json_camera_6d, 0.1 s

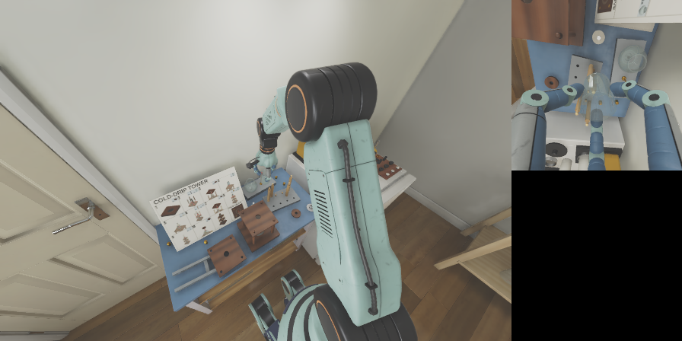R 45 19 784, 0 68 73, -15 -72 67, 39, tips 0 -27 145, 24 14 146, -24 14 145. Base. Camera 811, 0 -69 -73
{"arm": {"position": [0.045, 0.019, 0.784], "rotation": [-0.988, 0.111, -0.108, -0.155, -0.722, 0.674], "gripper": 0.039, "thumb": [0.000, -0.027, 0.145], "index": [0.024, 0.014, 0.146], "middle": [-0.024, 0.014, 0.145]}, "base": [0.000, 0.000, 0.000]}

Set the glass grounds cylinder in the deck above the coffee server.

{"arm": {"position": [0.034, 0.051, 0.746], "rotation": [-0.987, 0.115, -0.114, -0.162, -0.716, 0.680], "gripper": 0.024, "thumb": [0.000, -0.005, 0.135], "index": [-0.005, -0.002, 0.129], "middle": [0.005, -0.002, 0.128]}, "base": [0.000, 0.000, 0.000]}
